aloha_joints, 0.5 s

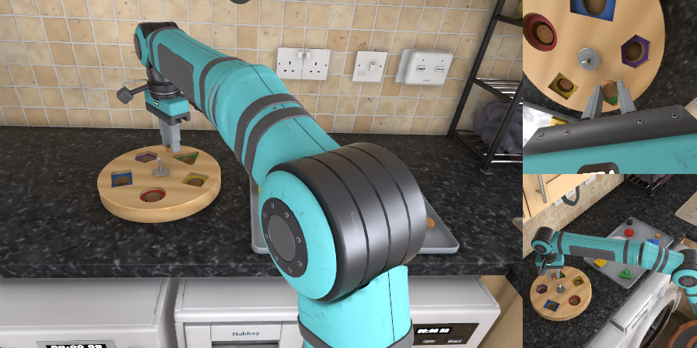R joints -26 20 72 0 88 76, 777 346 83, 0 0 -100, 77 64 0, 26. Camera 49 201 476, 83 -8 -55, -7 -100 5
[-0.452, 0.344, 1.252, -0.005, 1.543, 1.328, 0.23]

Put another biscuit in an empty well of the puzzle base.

[-0.515, 0.429, 1.179, 0.004, 1.529, 1.353, 0.23]
